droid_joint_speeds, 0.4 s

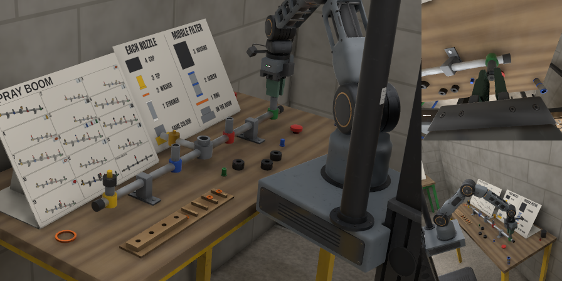R joints 24 37 92 0 52 -37, 517 -207 114, -1 0 -100, 22 -97 0, 14. Torso joints 531. Base. Camera -771 1222 798, 67 -62 -41, -66 -75 5

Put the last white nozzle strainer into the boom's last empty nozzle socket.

[0.00, 0.02, 0.00, 0.00, -0.03, 0.00, 0.74, 0.000, 0.000, 0.000, 0.000]
